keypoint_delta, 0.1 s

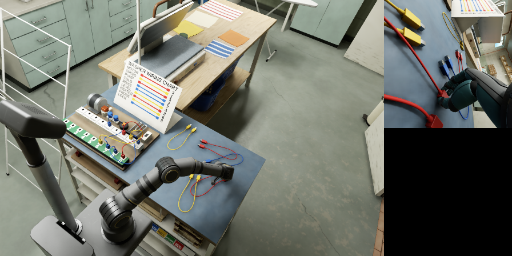R 303 1241 833, 32 94 12, -35 -1 94, 12, tips 13 24 104, 19 48 106, 3 50 105. Base. Camera 2156, 9 73 68, 99 -12 0

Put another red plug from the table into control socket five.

R500504499496499510504500488t502517494i499486494m500496498 B500500500
